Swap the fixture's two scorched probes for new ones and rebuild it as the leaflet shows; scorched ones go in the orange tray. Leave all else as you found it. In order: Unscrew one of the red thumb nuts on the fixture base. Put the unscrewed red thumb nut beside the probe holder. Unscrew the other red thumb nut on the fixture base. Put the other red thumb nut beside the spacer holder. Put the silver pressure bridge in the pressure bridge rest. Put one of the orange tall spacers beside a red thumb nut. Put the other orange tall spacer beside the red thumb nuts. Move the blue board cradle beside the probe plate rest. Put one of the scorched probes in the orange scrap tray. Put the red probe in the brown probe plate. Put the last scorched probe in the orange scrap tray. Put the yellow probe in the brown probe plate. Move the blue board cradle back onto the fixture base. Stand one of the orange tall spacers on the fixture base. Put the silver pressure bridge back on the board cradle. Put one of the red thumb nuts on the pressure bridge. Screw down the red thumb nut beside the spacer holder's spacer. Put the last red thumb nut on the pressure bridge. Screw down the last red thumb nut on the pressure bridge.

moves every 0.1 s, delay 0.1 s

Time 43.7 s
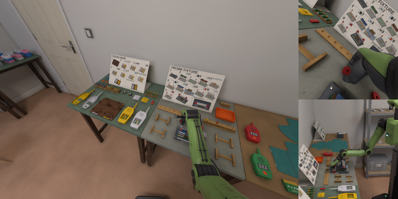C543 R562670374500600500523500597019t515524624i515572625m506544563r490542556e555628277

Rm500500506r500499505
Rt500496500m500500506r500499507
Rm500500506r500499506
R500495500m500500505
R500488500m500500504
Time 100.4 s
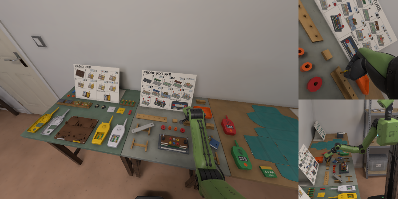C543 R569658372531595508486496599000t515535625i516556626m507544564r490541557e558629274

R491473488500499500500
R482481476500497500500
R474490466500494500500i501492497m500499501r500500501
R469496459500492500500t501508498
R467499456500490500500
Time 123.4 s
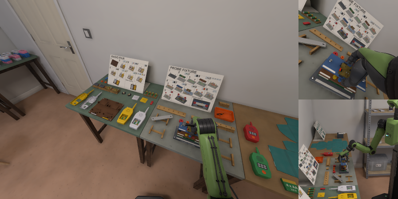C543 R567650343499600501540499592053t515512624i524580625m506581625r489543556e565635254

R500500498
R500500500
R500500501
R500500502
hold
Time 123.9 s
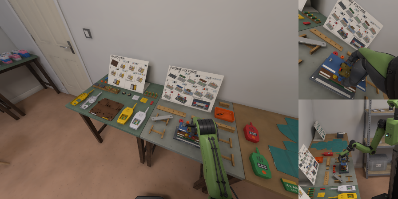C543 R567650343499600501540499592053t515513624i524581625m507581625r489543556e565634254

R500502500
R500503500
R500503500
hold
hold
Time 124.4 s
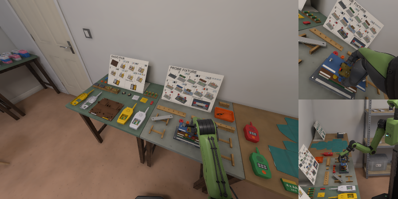C543 R567651343499600501540499592053t515513624i524581625m506581625r489543556e565635253

hold
R500504500
R500509500
R500513500500500501500
R500514500
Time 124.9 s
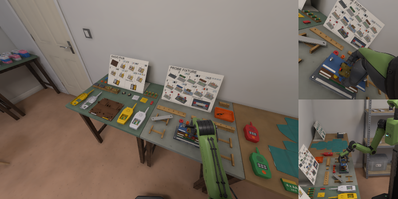C543 R567654343498600501540500592053t515513624i524581625m506581625r489543556e564635252

R500511499
R500507500t501512499i499494500m500493499
R500503500t500504500i500498500m500498500
R500501500t500499500i500501500m500501500
Rt500498500i500502500m500502500
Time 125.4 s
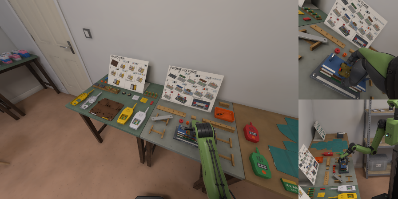C543 R567659343498600501540500592055t515512625i524581625m507582626r489543556e564635250

R500500500t500497500i500504500m500503500
Rt500496500i500504500m500504500
Rt500493500i500506500m500506500r500498504
Rt500495500r500499505
Rr501499505
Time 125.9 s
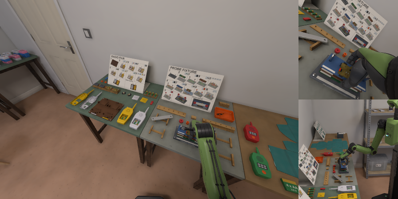C543 R567659343498600501540500592069t515505625i524589625m507588626r489542559e564635250

Rr501499505
R499495500499499499500r500499505
R499489501499498498500t500503500i500495500m500496500r500499504
R501483505t500511500i500488500m500488500
R503482511t500511500i500488500m500488500
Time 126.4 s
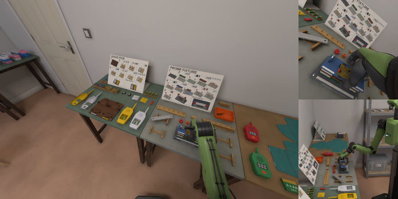C543 R567654344499600501538500592062t515508625i524584625m507585626r490540566e564635253

R505488524t500510500i500488500m500488500
R507496536499500500500t500510500i500495500m500494500
R508505544i500495500m500494500
R508512546500498500500t500501499i500498500m500497499
R506521538501497500500t500505498i500493499m500494498r500500498
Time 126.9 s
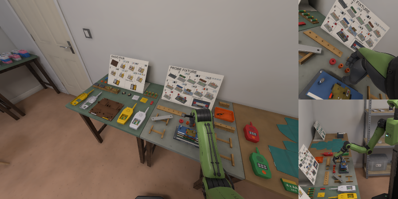C543 R570654363500600499538501593036t515521625i524572625m507571625r490540566e563629271

R504527526501497500500t500502500i500499500m500498500r500500501
R502525513t500508499i500498499m500497499r500500499
R501518504501499500500t500500501i500502501m500502501r500500501
R501510500
hold
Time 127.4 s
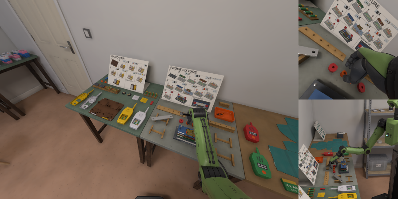C543 R571665370500600500535501594031t515524624i524571626m507570625r490540566e561627275

hold
R500500499t500499500
hold
hold
hold
R499505500
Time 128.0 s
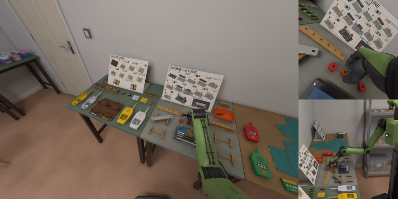C543 R572665370500600500535500594033t515523624i524571626m507570625r490540566e561628274

R499511499500499500500
R499512499
R499510500t500504500i500494500m500496500
R500507500t500511500i500493500m500489500
R500503500t500511500i500493500
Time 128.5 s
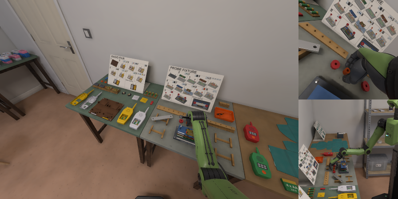C543 R571670370500600500534500594025t515527624i524566626m507566626r490540566e560628273

R500501500t500505500i500493500m500494500
Ri500498500
Rt500505499i499496499m500497499r500500499
Rt501511497i499495498m499495498r500500497
Rt501513496
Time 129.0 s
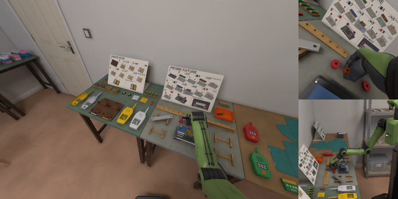C543 R571670370499600500534500594013t515533624i523562626m506559625r490540565e561628273

Ri499494498m499495498r500500497
Rt502512496i499492498m500494498r500500497
hold
R500499500t501512496i499491497m500493497r500500497
R500495500r500501497
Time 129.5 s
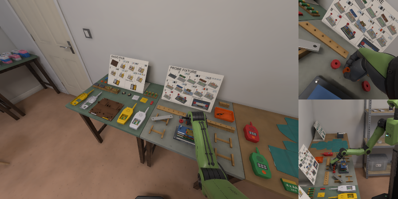C543 R571670370499600500534500594011t515534624i524562626m506558625r490540560e561628273

R500489500m500494497
R500479500m500495498r500501498
R499470499500501500500
R494462497t502514496r500501498
R489457493500499500500
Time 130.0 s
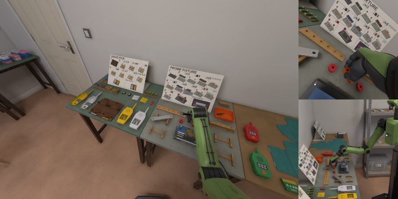C543 R570657369500600500535500594011t515534624i524561625m506558625r490542557e561627275

R482458488500497500500
R477464482499495500500
R473476475499493500500t501512496i498493498r500501500
R471487469500492500500t501511497
R474496469500492501500i499494498m500496498
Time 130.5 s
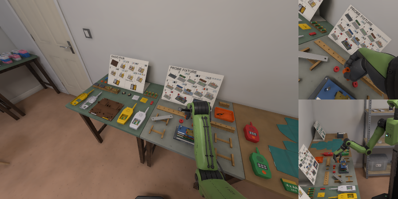C543 R558641358500600501525499597011t515534624i524561626m506558625r490543556e556630271

R478502473499493501500t501510497
R485507481499495501500
R492508490t501510497
R496505496
R498502499499499500500t501511497
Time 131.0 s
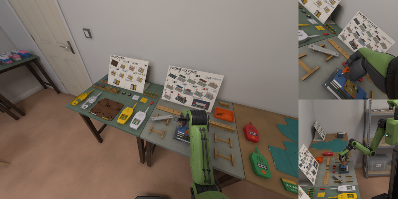C543 R552643349499600500518500598012t515533624i524561625m507558625r490543556e552634264

hold
R500500500500500500500
R500500500
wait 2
R500501500
R500502500
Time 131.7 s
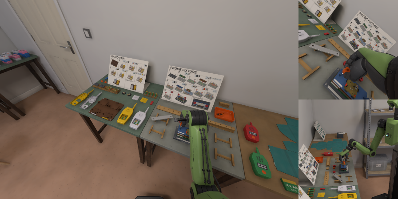C543 R552643349499600500518500598012t515534624i524561625m507558625r490543556e552634264

R500504500500499500500t502510497
R500504500500499499500
R500503500
R500502500
hold
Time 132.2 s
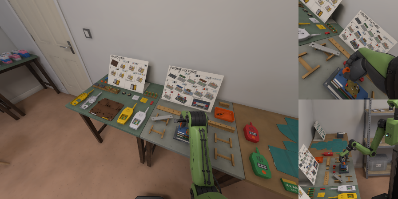C543 R552645349500600500517500599012t515533624i524561625m507558625r490543556e552634263

hold
Rt501511496
hold
hold
R500502500t501513496i498492498m499495498
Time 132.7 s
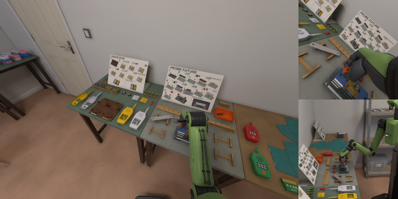C543 R552645349500600500517500599011t515534624i524561625m507558625r490543556e552634263

R500503500t501514496
R500503500m500494498
R499504500i498491497
R499505500
R500504500t501512497i499492498m500495498
